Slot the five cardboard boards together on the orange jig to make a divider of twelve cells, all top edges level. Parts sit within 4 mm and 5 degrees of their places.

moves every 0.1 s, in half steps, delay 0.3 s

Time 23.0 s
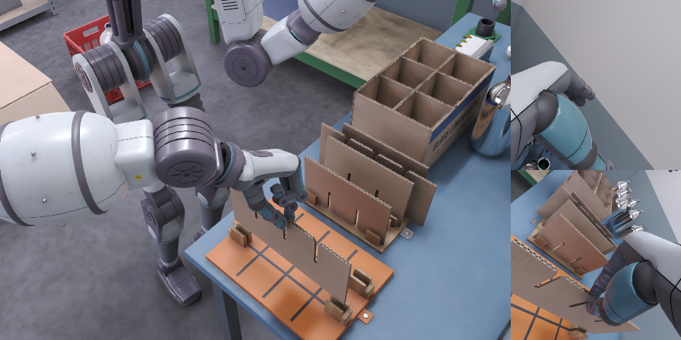C547 R503667379525594479577494563000t522549653i525568655m508556579e360614358 L615611459545540420411509455119t521513652i530370654m506370654e489676508

R504506501500496500500t502505498
R507512502500494500500
hold
hold
hold
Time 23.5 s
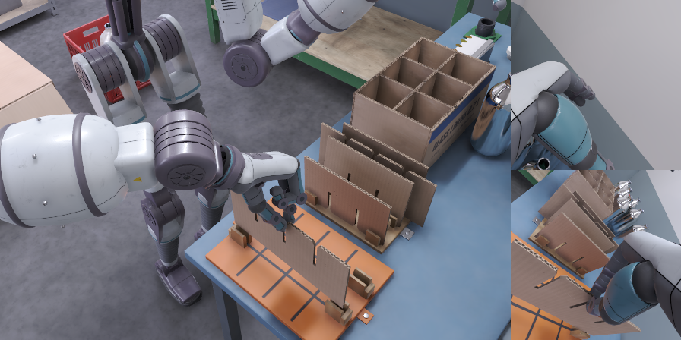C547 R504668379526594479576494564000t522549653i524568655m508556579e360614358 L615611459545540420411509455119t521514652i530370654m506370654e488676508

R500500500
hold
R498500499504498499500
R498500499506496498500
hold
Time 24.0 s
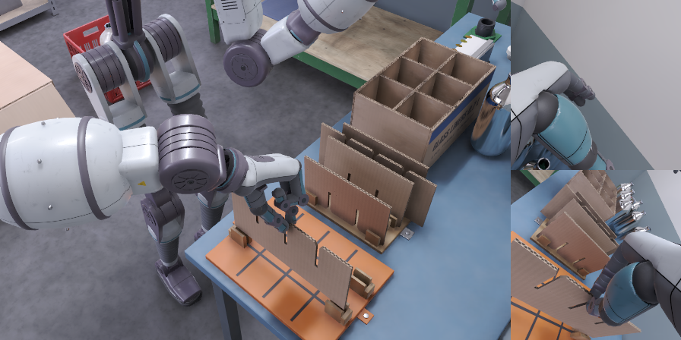C547 R504669379526594479575494565000t522549653i525568655m508556579e361614358 L615611459545540420411509455119t521513652i530370654m506370654e488676508

R499500498
hold
R500500500
hold
R501508502
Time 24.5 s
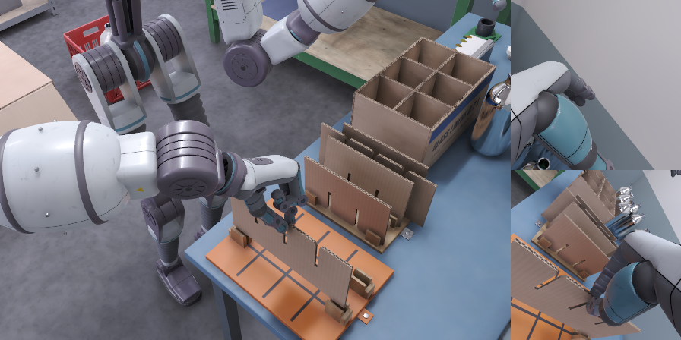C547 R504669379527595482574491567000t522549653i525568655m508556579e360614358 L615611459545540420411509455119t521513652i530370654m506370654e488676508

R501516502
R500522500
R500522500499500498500
R498524501
R498530501t502506499i501493498
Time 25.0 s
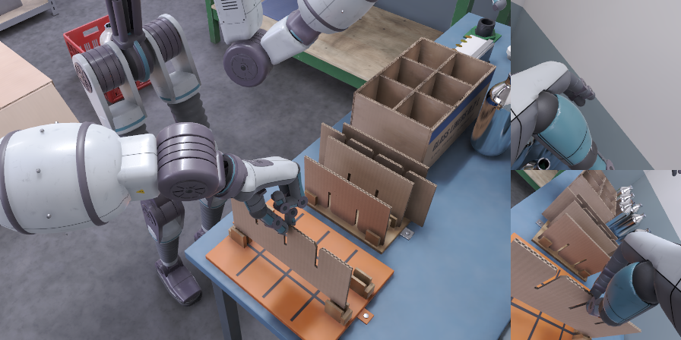C547 R504671379527595482574492567000t522549653i525568655m508556579e360615359 L615611459545540420411509455119t521514652i530370654m506370654e488676508

R500532500t503508498i501492497
R500530500t503509497i502490496
R498528501t503510497i502489496
R498526501t503511496i502488495
R498518501t503512496i502487495
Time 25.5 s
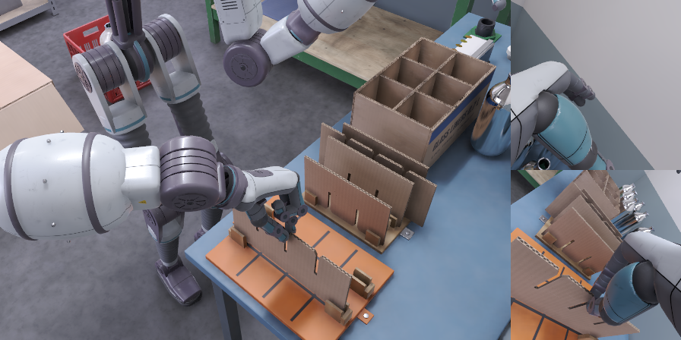C547 R504677379528594482574491567000t521549653i525568655m508556579e360617360 L615611459545540420411509455119t521514652i530370654m506370654e488676508

hold
hold
hold
R498504499t503508498i502490497
R498498499t501503499i501497499
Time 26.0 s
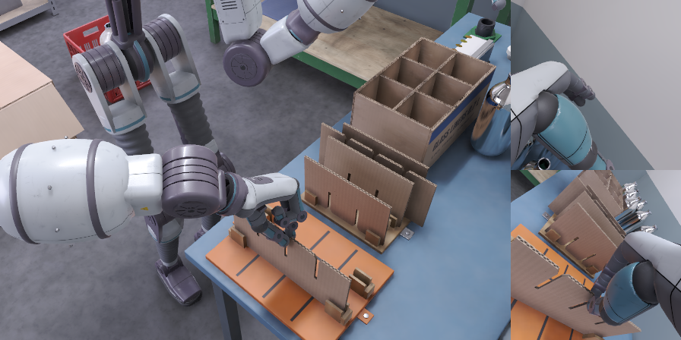C547 R504680379528594482574491566000t521550652i525568655m508556579e360619361 L615611459545540420411509455119t521514652i530370654m506370654e488676508

R500498500t500499500i500500499
R500498500i500501500
Rt500499500
Rt500499500i500501500
Rt500497500i499502500
